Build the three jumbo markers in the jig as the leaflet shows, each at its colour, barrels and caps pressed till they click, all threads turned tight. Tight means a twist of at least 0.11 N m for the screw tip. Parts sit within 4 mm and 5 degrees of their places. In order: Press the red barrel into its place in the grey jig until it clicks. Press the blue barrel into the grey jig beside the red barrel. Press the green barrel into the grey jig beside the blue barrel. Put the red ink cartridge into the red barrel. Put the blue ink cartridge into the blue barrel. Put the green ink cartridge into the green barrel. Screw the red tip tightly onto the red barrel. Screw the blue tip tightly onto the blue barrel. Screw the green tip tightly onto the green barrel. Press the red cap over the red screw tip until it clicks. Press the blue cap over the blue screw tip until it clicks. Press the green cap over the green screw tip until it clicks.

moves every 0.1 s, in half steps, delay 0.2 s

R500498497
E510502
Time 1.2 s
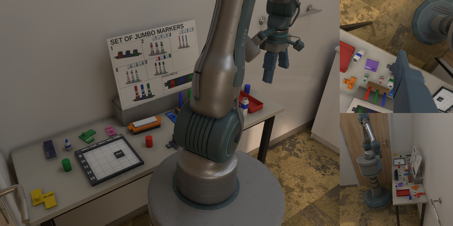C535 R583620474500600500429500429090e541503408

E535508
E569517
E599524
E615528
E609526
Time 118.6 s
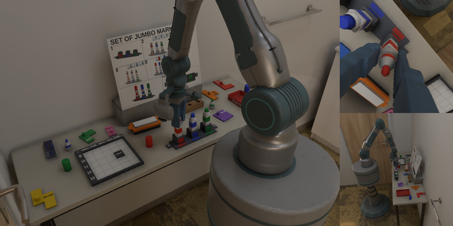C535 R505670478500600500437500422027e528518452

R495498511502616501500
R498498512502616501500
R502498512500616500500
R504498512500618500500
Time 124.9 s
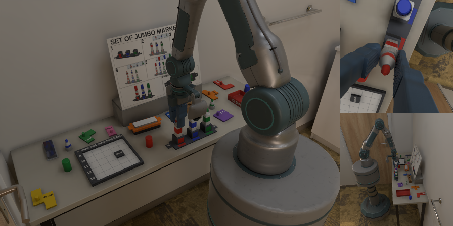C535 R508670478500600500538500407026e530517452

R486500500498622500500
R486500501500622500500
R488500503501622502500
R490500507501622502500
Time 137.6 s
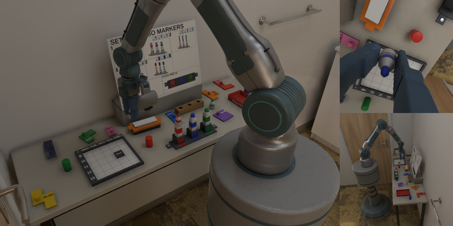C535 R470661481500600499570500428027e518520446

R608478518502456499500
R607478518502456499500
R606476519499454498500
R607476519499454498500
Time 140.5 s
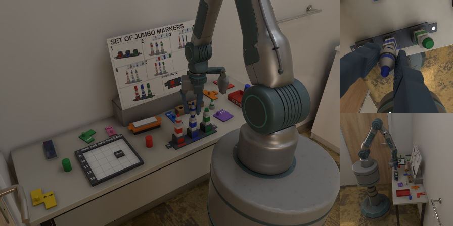C535 R525664491500600499600500501027e543514455

R500508496
R500508498
R500508498
R500506498
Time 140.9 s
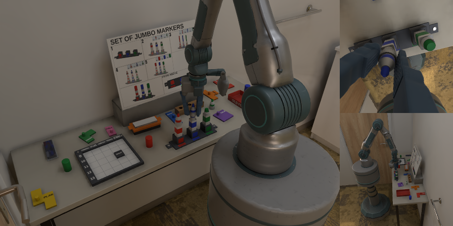C535 R525666491500600499600500501027e542515457

R500506498
R500504498
R500504498
R500504498
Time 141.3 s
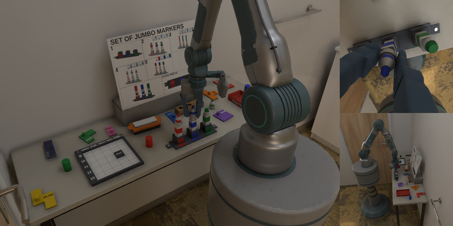C535 R525668491500600499600500501027e541516459

hold
R500498498
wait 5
R500498494500524500500
R500498492500552500500
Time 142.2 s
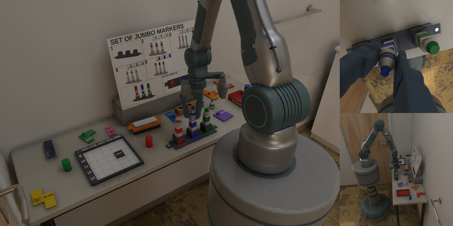C535 R525669491501600499600499501027e541517459

R499498488502582500500
R496500486500600500500
R493500485499612498500
R491500487499614498500
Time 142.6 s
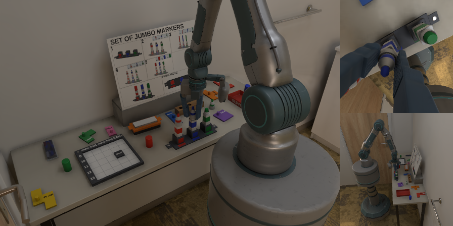C535 R525669489501600500588499452027e541516458

R488500489500616500500
R487500490500618500500
R487500494500618500500
R486500496500616500500
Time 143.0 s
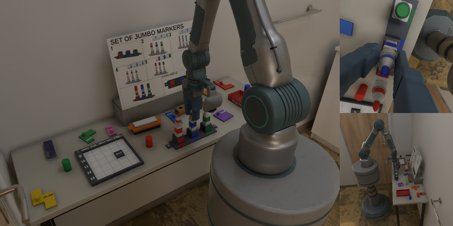C535 R523669487501600499526499403027e539516457

R486500499500616500500
R486500502500616500500
R487500505500618500500
R490500506500618500500
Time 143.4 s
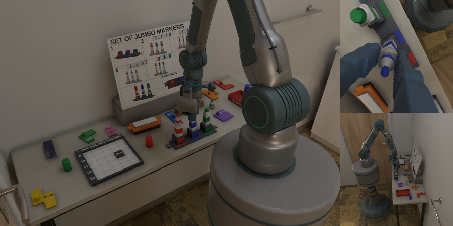C535 R521669487501600499456499410027e538517457

R491500508500618500500
R493500510500616500500
R497500512500616500500
R500500512502616500500
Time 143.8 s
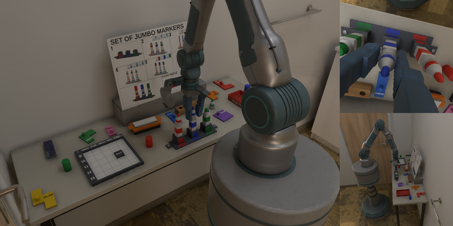C535 R519669489501600498404500472027e537518458

R502500512502618500500
R505500511502618500500
R507500510502618499500
R510500507502616499500
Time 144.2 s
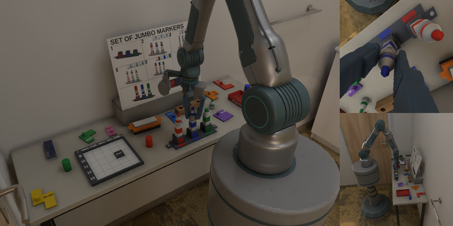C535 R519669492500600498414501551027e538518460

R512500505501608499500
R511500504501596498500
R510498501501574498500
R506498499500554500510
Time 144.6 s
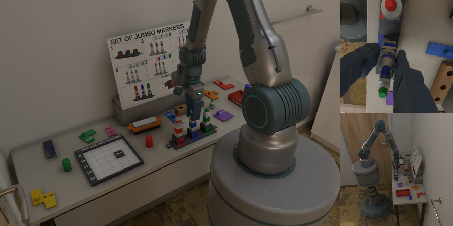C535 R520669494499600499475501597027e539518460

R504498498500530500509
hold
hold
hold
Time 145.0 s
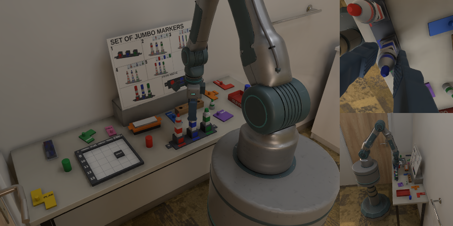C535 R522669494499600499508502600036e540518461

hold
R498498500502474500500
R494496502502446500500
R488496500500418500500
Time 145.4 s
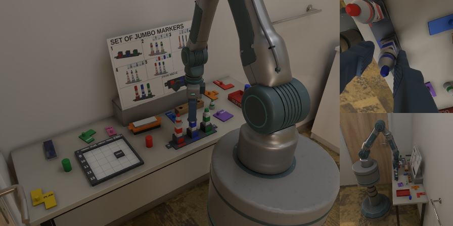C535 R521669494499600499502501600036e540518460

R486496495500400500500
R486498490501388502500
R488496488501384503500
R492496484499384502500
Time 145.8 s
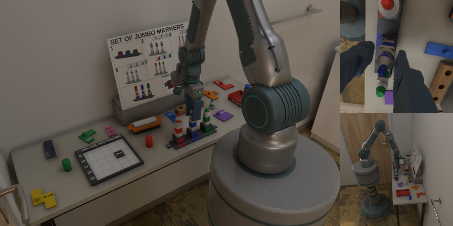C535 R519669494500600499440501580036e538518460

R492498483500384500500
R496498481501384502500
R499498479501382502500
R504496479498382502500
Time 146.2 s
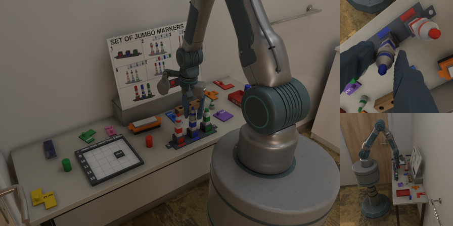C535 R517669491500600499400500501036e537518458

R506498480498384502500
R509498484499384502500
R512498486502384501500
R515496489502382501500
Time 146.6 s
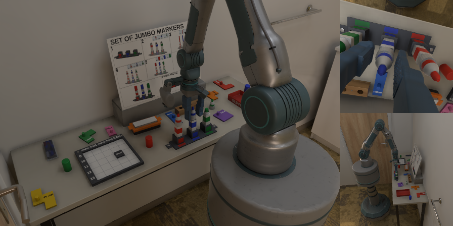C535 R518669487500600498424499435036e537517457

R517498492498384501500
R518498496498384501500
R518498498500384500500
R518498501500382500500
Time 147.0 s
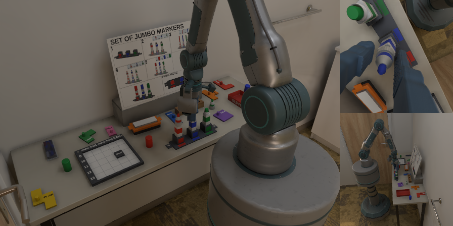C535 R521669486500600498496498400036e539516457

R517498505500382500500
R514498508499382502500
R512498510501384503500
R508498511501392501500
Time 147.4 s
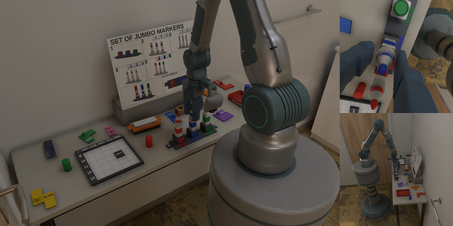C535 R525669487500600498571498430036e541516458

R506498513501404502500
R501498508500426500500
R497498507500448500486
R496498500502472500500
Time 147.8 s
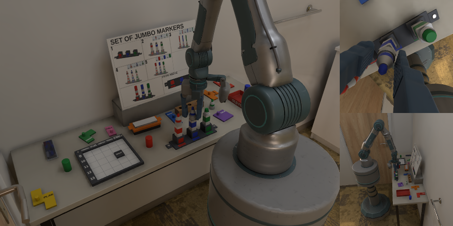C535 R526669490500600498599500489036e542517459

hold
hold
R500496498500500500500
hold
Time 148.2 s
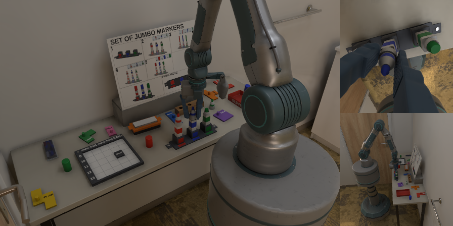C535 R525669490501600499600499502027e541517459

R500496498500500500493
R500496498500500500504
hold
hold
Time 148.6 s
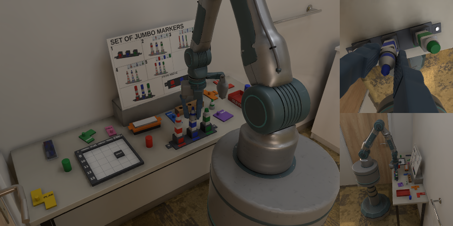C535 R525669490501600498600499502027e541517459

hold
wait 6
R500496494500526500500
R498496492500554500500
R498496488500582500500
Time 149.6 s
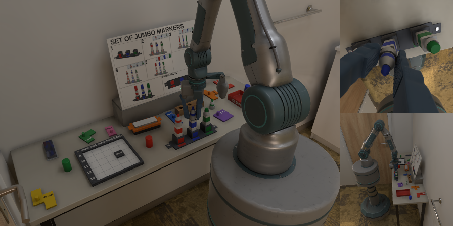C535 R525669490501600498600499501027e541517459

R494496487500598500500
R491496486500610500500
R489498488499616498500
R488498492500618500500
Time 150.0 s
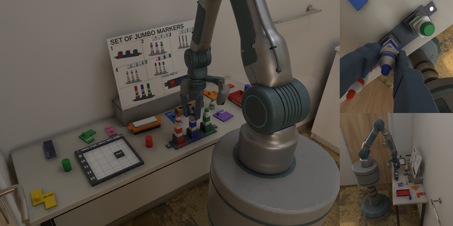C535 R525669488501600498583499445027e540517458

R488498493500616500500
R487498496500616500500
R486498498501616498500
R486498501500618498500
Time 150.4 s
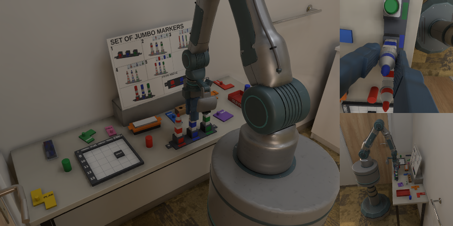C535 R522669487500600498516498401027e539517458

R486498504500618500500
R489498506500618500500
R491498508500616500500
R493498510500616500500
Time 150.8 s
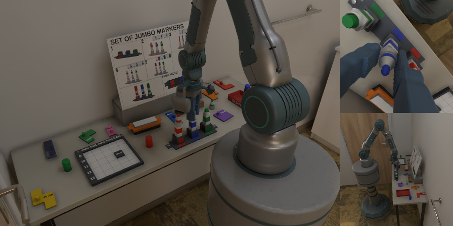C535 R519669488500600498431499428027e538517458

R495498511502616501500
R498498510503616499500
R502498511502616498500
R504498512502618500500
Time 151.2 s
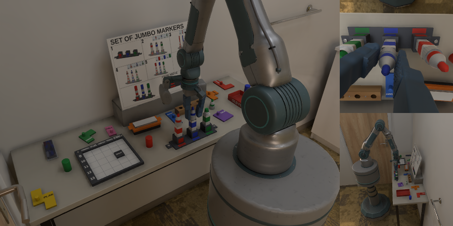C535 R518669490500600498400500491027e537518459

R507498511502618500500
R509498509502616499500
R510498507502614499500
R512498505501608499500
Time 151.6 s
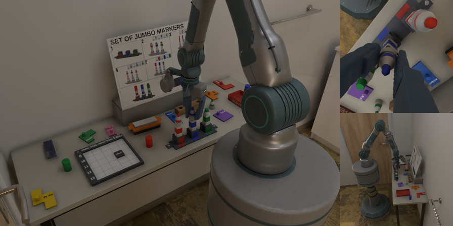C535 R519669493500600499426501567027e538518460

R511498502501596498500
R509498499501576498500
R507498497500554500510
R504496498500528500509
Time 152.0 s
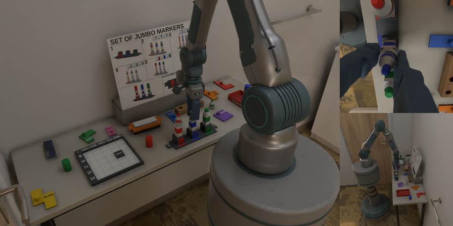C535 R521670494500600499489501599027e539518460

R502496498500510500500
hold
hold
hold
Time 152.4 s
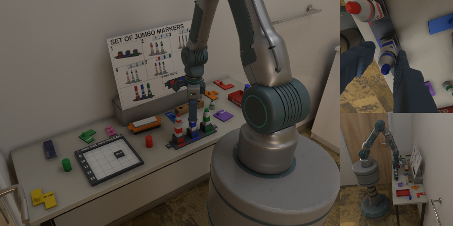C535 R522669494500600499507501600036e540518460

hold
hold
hold
R500500496
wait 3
R498498502500476500500
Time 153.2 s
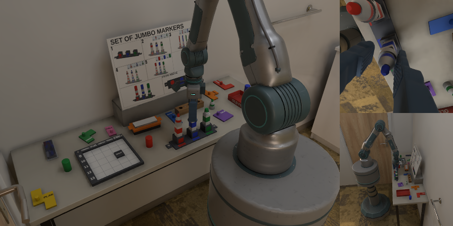C535 R522670494500600499507501600036e540518460

R494498504500448500500
R488498502500418500500
R486496495500400500500
R486496490500388502500
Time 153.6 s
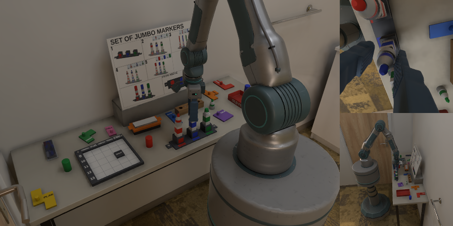C535 R521670495501600499475501597036e539519461

R486496487499384502500
R489498484499384502500
R493498483500384503500
R496498481499384503500
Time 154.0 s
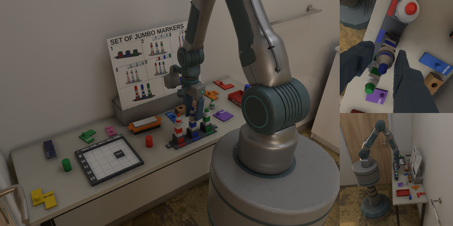C535 R518669493501600499419501558036e537519459

R500496481499384503500
R502498482500384502500
R506498480500384502500
R510498482499382502500
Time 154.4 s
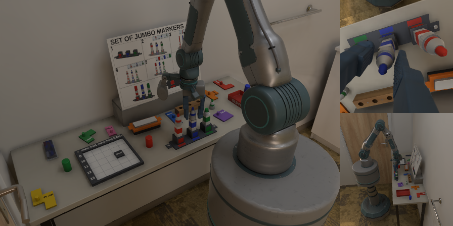C535 R518669490500600499402500481036e537518458

R512496486499382502500
R515498489500384500500
R515498491500384500500
R517498494501384502500
